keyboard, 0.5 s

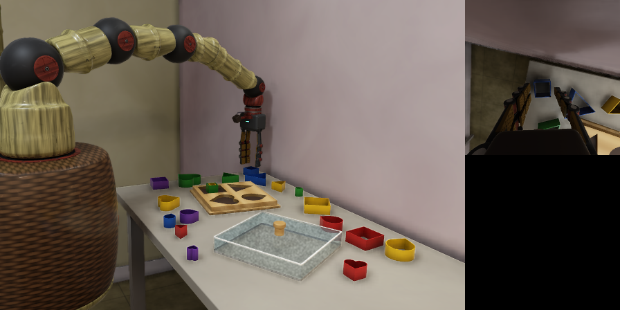R 80 387 1625, 0 100 0, 68 0 -73, 55. Base. Camera 446, 0 22 98, 100 -2 0

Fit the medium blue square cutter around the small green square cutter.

> f20
